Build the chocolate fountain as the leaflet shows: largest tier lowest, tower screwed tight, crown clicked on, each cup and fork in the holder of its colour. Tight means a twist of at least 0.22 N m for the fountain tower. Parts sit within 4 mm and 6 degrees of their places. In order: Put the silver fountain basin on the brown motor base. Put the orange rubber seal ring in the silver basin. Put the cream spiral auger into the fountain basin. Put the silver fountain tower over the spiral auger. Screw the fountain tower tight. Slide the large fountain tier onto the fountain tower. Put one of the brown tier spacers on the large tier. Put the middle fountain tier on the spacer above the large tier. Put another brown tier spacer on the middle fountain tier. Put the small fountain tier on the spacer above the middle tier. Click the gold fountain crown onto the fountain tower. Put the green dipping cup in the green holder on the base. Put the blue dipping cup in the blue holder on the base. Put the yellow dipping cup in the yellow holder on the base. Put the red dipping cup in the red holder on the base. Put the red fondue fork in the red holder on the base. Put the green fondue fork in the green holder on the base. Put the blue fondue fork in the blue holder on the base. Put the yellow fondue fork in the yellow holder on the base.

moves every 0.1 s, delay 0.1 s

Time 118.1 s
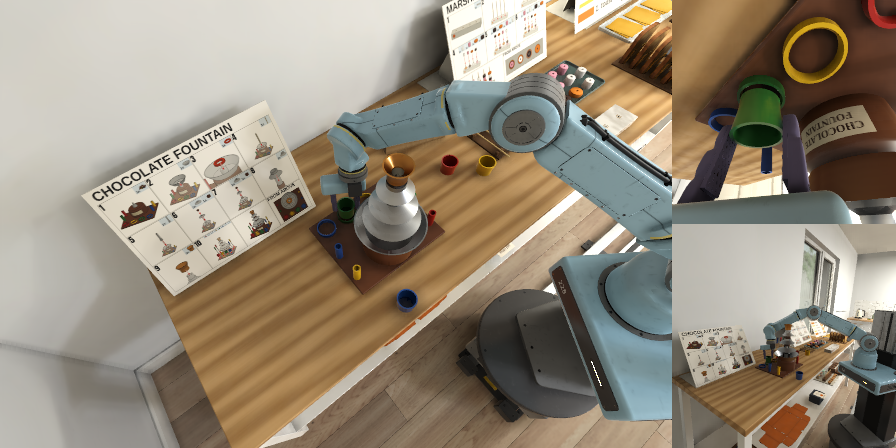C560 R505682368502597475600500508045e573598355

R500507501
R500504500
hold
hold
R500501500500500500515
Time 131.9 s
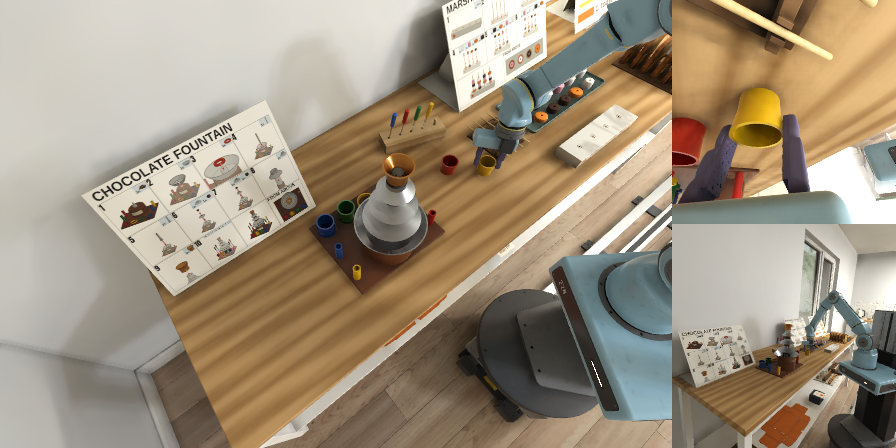C560 R601687399495597476596499473044e631569375

R500500500500500500490
R500499500500500500490
R500493500e498495494
R499485500
R494475498
R487470496
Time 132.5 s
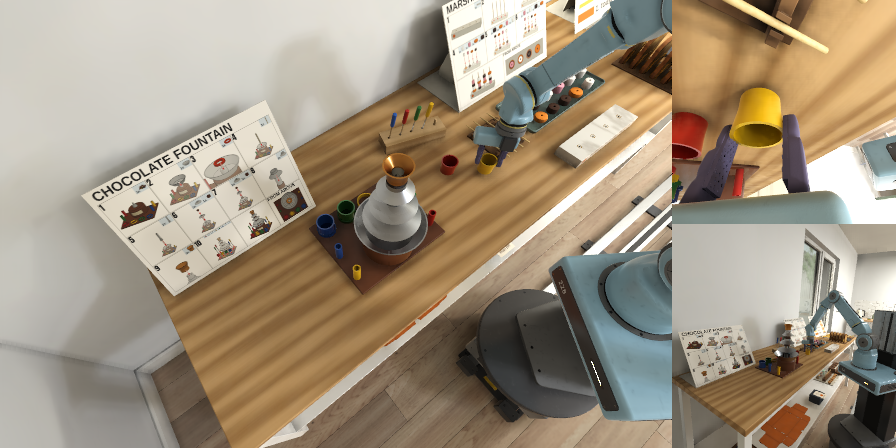C560 R601684399495597476596499473043e630567373

R473473492
R460480488
R453488485
R450492484
R450497484
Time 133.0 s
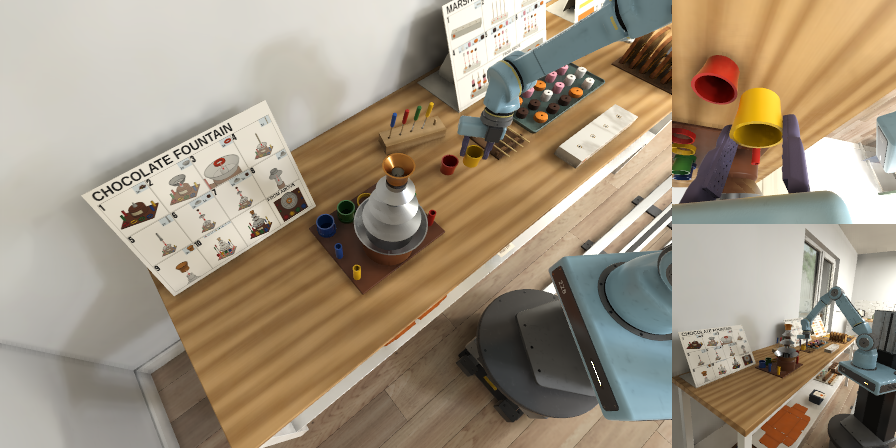C560 R585671395495597476596499473043e624562365

R450500483
R449502483500500501500
R449503483
R449505484
R450507484
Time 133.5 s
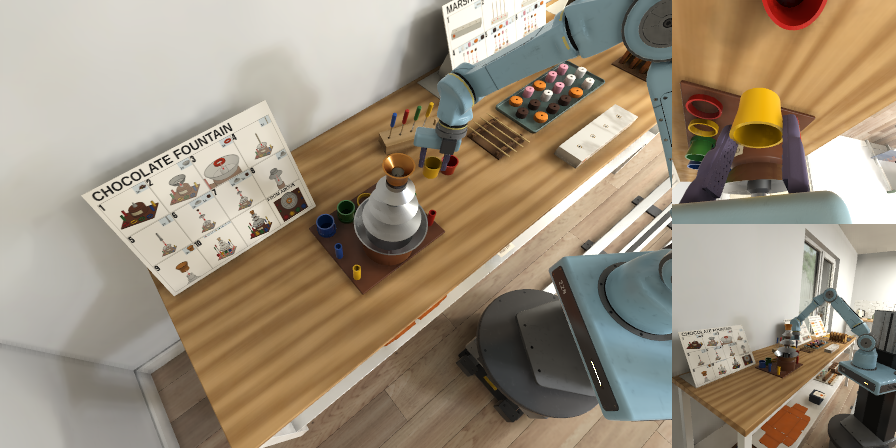C560 R557671387494597476596499473043e608567363

R450509484
R450510484
R452511485
R454511486
R463510488
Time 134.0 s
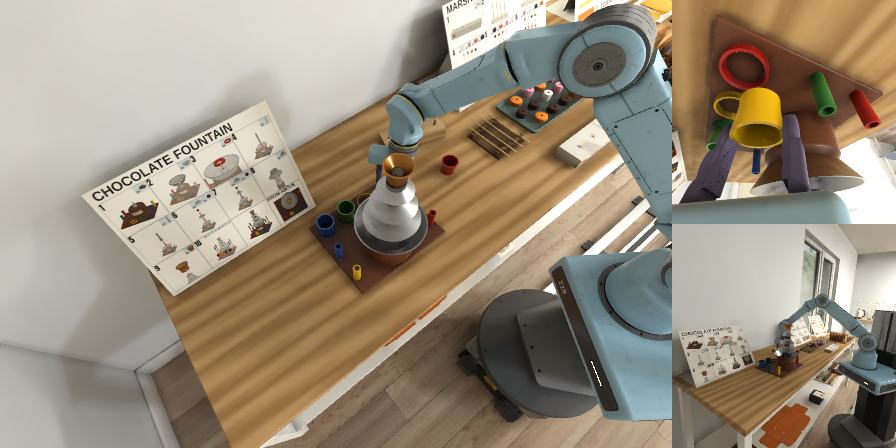C560 R530676379494597476596499473043e591579360

R475507492
R488503496
hold
R500500500
hold
